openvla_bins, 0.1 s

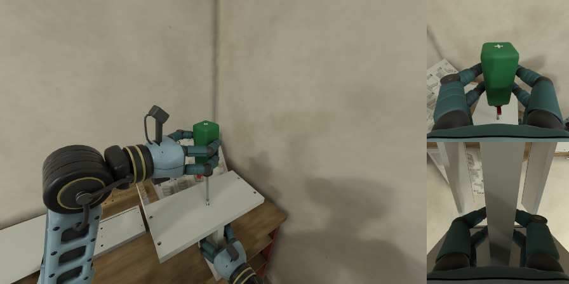R -13 257 483, -54 -39 74, -84 25 -48, 10, tips 19 -12 130, 19 14 130, -19 14 131, -19 -12 130. L -14 11 357, 73 -16 67, 68 35 -65, 34, tips 19 25 130, 19 -26 130, -19 -25 130, -19 25 131. Base. Head -14 28. Camera 639, 0 -88 -47

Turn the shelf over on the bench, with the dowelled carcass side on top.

128 128 128 128 128 128 0 128 128 128 128 128 128 128 128 128 128 128 128 128 129 129 128 128 128 44 128 126 123 128 129 134 128 128 132 128 128 126 128 128 128 128 128
